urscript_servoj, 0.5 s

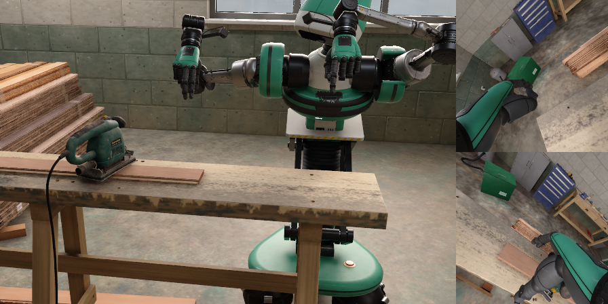R joints -34 67 96 127 94 -97 14, 355 -436 254, 0 0 -100, 100 0 0, 96, tips 15 -12 123, 24 105 124, 6 106 125, -10 40 66, -22 39 60. L joints 136 25 -81 101 85 -97 76, 497 -6 317, 0 0 -100, -100 0 0, 0, tips 34 -80 94, 29 -111 121, 5 -40 66, -10 -37 61, -22 -36 59. Torso joints 132. Camera 1852 -113 613, -93 -13 -35, -14 99 1
servoj([-0.6003, 1.1611, 1.6776, 2.2201, 1.6461, -1.6963, 0.2427]) # right
rq_move(0) # right
set_thumb([0.015, -0.012, 0.123]) # right
set_index([0.024, 0.105, 0.124]) # right
set_middle([0.006, 0.106, 0.125]) # right
set_ring([-0.010, 0.040, 0.066]) # right
set_little([-0.022, 0.039, 0.060]) # right
servoj([2.3711, 0.4320, -1.4120, 1.7681, 1.4765, -1.6972, 1.3223]) # left
rq_move(255) # left
set_thumb([0.034, -0.080, 0.094]) # left
set_index([0.029, -0.111, 0.121]) # left
set_middle([0.005, -0.040, 0.066]) # left
set_ring([-0.010, -0.037, 0.061]) # left
set_little([-0.022, -0.036, 0.059]) # left
set_torso([0.132])

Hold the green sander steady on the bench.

servoj([-0.6015, 1.1610, 1.6420, 2.1585, 1.6198, -1.6598, 0.0451]) # right
rq_move(53) # right
set_thumb([0.015, 0.003, 0.124]) # right
set_index([0.024, 0.088, 0.125]) # right
set_middle([0.006, 0.091, 0.125]) # right
set_ring([-0.010, 0.040, 0.067]) # right
servoj([2.3159, 0.4858, -1.4004, 1.8567, 1.4416, -1.6043, 1.2612]) # left
set_thumb([0.033, -0.078, 0.095]) # left
set_index([0.029, -0.109, 0.121]) # left
set_middle([0.005, -0.040, 0.064]) # left
set_ring([-0.010, -0.037, 0.059]) # left
set_little([-0.022, -0.037, 0.055]) # left
